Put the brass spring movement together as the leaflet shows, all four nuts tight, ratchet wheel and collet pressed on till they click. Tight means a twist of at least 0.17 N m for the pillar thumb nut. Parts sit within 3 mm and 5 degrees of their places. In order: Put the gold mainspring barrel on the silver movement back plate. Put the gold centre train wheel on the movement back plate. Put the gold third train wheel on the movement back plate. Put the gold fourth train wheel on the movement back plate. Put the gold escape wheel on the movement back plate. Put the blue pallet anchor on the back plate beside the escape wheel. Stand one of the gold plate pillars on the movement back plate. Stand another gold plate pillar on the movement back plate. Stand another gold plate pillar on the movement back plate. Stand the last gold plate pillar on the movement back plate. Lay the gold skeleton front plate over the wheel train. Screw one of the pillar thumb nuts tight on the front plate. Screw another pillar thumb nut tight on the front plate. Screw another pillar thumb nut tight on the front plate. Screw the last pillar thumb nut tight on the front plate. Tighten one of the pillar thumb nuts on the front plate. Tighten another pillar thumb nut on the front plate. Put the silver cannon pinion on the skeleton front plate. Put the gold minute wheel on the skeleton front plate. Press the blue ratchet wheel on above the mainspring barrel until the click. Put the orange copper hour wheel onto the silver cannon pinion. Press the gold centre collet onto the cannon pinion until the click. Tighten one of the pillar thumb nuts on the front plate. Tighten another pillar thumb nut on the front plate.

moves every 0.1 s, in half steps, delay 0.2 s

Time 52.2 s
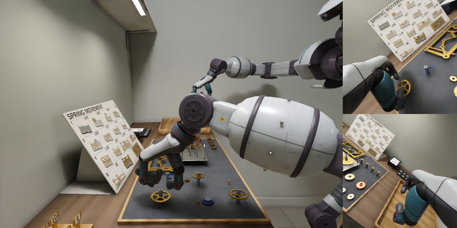C509 R544534577500600500400500494019t524531633i525586635m509554593e675488628 L486572383500600500596500473016t524467633i526417635m508445593e611540322

L500518500t500499500i500505500
L500512500t500498500i500505500
L500508500t500497500i500505500
Lt500496500i500505500
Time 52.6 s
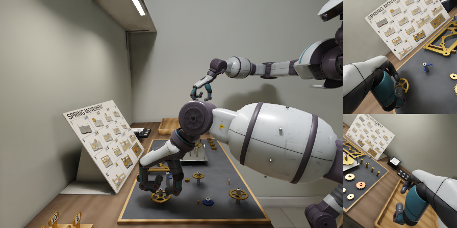C509 R544534577500600500400500494019t524531633i525586635m509554593e675488628 L486576383500600500596500472011t524465633i526422635m508445593e611541322

Lt500496500i501505500
Lt500496500i501505500
Lt500496500i501505500
Lt500496500i500505500
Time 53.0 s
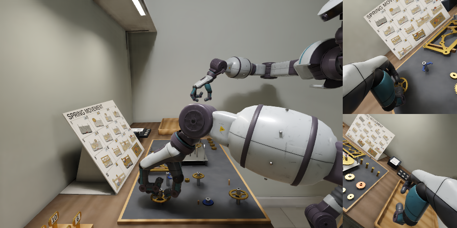C509 R544534577500600500400500494019t524531633i525586635m509554593e675488628 L486577383500600500596500472004t524461634i527428636m508445593e611542322

Lt500496500i499500500
Lt501497498i501504498m500500499
Lt501493496i501508495m500501496
L500490500t501490494i502511493
